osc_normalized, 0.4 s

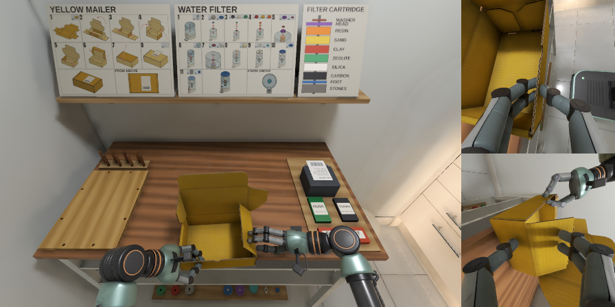R 421 -80 954, 18 91 -37, -2 38 92, 63, tips 0 -41 146, 12 40 146, -12 39 147. L 378 98 918, 30 -54 -78, -95 -12 -28, 0, tips 0 9 144, 12 -5 146, -12 -4 146. Base. Head 0 41. Camera 135 -1 1563, 75 0 -66, 0 -100 0

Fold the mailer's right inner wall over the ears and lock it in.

[0.003, -0.002, 0.001, -0.018, -0.004, 0.004, -0.03, 0.000, 0.000, 0.000, 0.000, 0.007, -0.002, 0.000, 0.000, 0.000, 0.000, 0.000, 0.000, 0.000, 0.000, 0.000, 1.00, 0.000, 0.000, 0.000, 0.000, 0.000, 0.000, 0.000, 0.000, 0.000, 0.000, 0.000, 0.000, 0.000, 0.000]
